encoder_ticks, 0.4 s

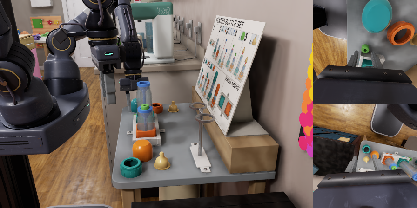R joints -11 -1 -15 121 -23 61 -13, 325 -283 232, 0 0 -100, -34 94 0, 46. L joints 21 47 35 127 -73 33 -6, 355 91 46, 3 -23 -97, 98 17 -1, 39. Torso joints 538. Base. Camera 440 -873 432, 0 93 -36, 100 -1 -3
1927,2034,1880,3420,1785,2744,1903,46,2288,2578,2452,3489,1218,2426,1976,39,538,0,0,2048

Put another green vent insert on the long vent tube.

1927,2034,1880,3420,1785,2744,1903,46,2278,2604,2416,3487,1164,2397,2011,32,538,0,0,2048
